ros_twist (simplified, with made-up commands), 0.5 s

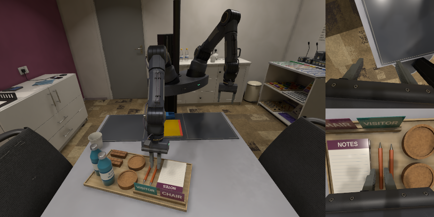R 557 -581 55, 16 -17 -97, -72 -70 0, 19. L 427 67 133, 0 0 -100, -82 -57 0, 76. Base. Camera 982 -809 581, -74 49 -46, 56 83 -3

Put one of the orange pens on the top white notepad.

right_twist: {linear: {x: 0.007, y: -0.021, z: -0.011}, angular: {x: -0.02, y: -0.02, z: -0.08}}
right_gripper: {position: 0.019}
left_twist: {linear: {x: 0.000, y: 0.000, z: 0.000}, angular: {x: 0.00, y: 0.00, z: 0.00}}
left_gripper: {position: 0.076}
cmd_vel: {linear: {x: 0.000, y: 0.000}, angular: {z: 0.000}}
